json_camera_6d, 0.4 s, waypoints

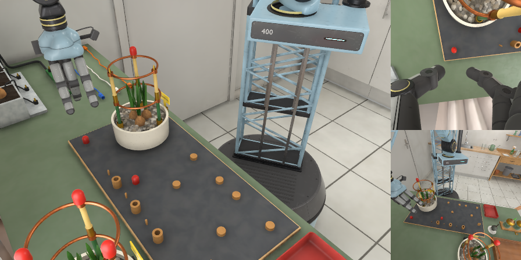R -341 -115 922, 4 80 59, 46 51 -72, 38, tips 0 -32 175, 30 122 159, 0 29 178, -30 118 163. Camera 684, -1 -78 -62
{"arm": {"position": [-0.341, -0.115, 0.922], "rotation": [0.885, -0.304, 0.353, 0.464, 0.512, -0.723], "gripper": 0.038, "thumb": [0.000, -0.032, 0.175], "index": [0.030, 0.122, 0.159], "middle": [0.000, 0.029, 0.178], "ring": [-0.030, 0.118, 0.163]}}

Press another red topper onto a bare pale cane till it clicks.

{"arm": {"position": [-0.345, -0.004, 1.003], "rotation": [0.860, -0.330, 0.389, 0.509, 0.496, -0.704], "gripper": 0.038, "thumb": [0.000, -0.032, 0.175], "index": [0.030, 0.126, 0.156], "middle": [0.000, 0.030, 0.178], "ring": [-0.030, 0.125, 0.157]}}
